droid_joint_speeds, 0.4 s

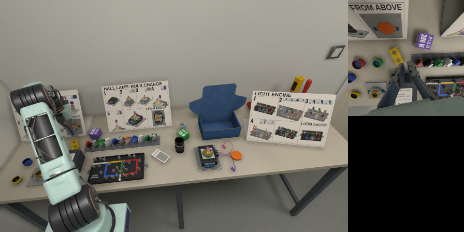R joints -26 51 2 71 -3 59 15, 574 276 121, -1 -3 -100, 25 -97 2, 12. Torso joints 440. Base. Camera -202 -294 896, 73 -2 -68, -8 -100 -5

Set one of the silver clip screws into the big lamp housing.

[-0.05, 0.27, 0.08, -0.18, -0.01, -0.11, -0.12, 0.91, 0.000, 0.000, 0.000, 0.000]
